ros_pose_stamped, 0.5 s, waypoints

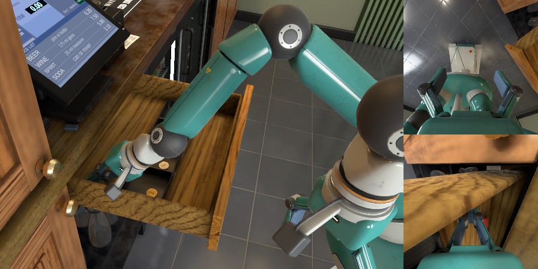R 592 -528 18, 54 -48 -69, 52 -46 72, 0. L 432 -73 244, 0 0 -100, 0 -100 0, 96. Camera 715 33 650, -44 -61 -66, -85 52 9
right_pose: {position: {x: 0.5923, y: -0.5283, z: 0.0181}, orientation: {x: 0.838, y: 0.378, z: 0.160, w: 0.359}}
right_gripper: {position: 0.0000}
left_pose: {position: {x: 0.4324, y: -0.0727, z: 0.2443}, orientation: {x: 1.000, y: 0.000, z: -0.001, w: 0.001}}
left_gripper: {position: 0.0960}

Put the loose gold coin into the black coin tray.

right_pose: {position: {x: 0.5866, y: -0.5216, z: 0.0162}, orientation: {x: 0.853, y: 0.367, z: 0.155, w: 0.337}}
right_gripper: {position: 0.0004}
left_pose: {position: {x: 0.4327, y: -0.0734, z: 0.2441}, orientation: {x: 1.000, y: -0.001, z: 0.000, w: 0.001}}
